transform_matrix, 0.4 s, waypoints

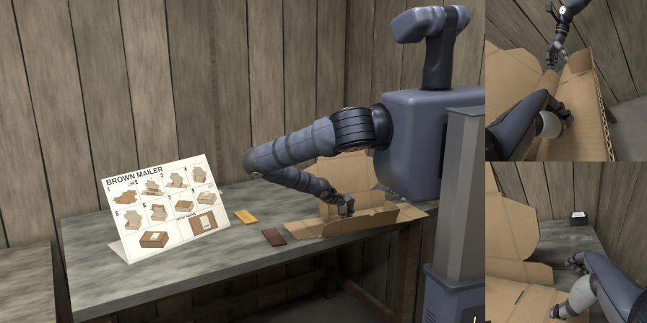R 535 -243 851, 6 67 -74, 100 -3 6, 85, tips 15 -3 124, 21 97 125, 3 97 125, -12 97 122, -27 95 107. L 443 26 816, 9 -20 -98, -42 88 -22, 0, tips 14 -48 122, 22 -51 126, 4 -50 124, -12 -51 122, -27 -53 110. Base. Camera -893 744 1522, 93 -22 -30, -24 -97 -4
right matrix: -0.016 0.998 0.065 0.535 0.741 -0.032 0.671 -0.243 0.672 0.059 -0.739 0.851; gripper: 0.085; thumb: 0.015 -0.003 0.124; index: 0.021 0.097 0.125; middle: 0.003 0.097 0.125; ring: -0.012 0.097 0.122; little: -0.027 0.095 0.107
left matrix: -0.902 -0.422 0.088 0.443 -0.431 0.880 -0.198 0.026 0.006 -0.216 -0.976 0.816; gripper: 0.000; thumb: 0.014 -0.048 0.122; index: 0.022 -0.051 0.126; middle: 0.004 -0.050 0.124; ring: -0.012 -0.051 0.122; little: -0.027 -0.053 0.110
base: 0.000 0.000 0.000

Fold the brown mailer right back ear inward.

right matrix: -0.111 0.993 0.041 0.618 0.797 0.064 0.601 -0.221 0.594 0.100 -0.798 0.840; index: 0.021 0.096 0.125; middle: 0.004 0.097 0.125; little: -0.028 0.098 0.106
left matrix: -0.902 -0.426 0.076 0.441 -0.432 0.882 -0.186 0.028 0.012 -0.201 -0.980 0.803; thumb: 0.017 -0.063 0.115; index: 0.020 -0.038 0.121; middle: 0.005 -0.044 0.123
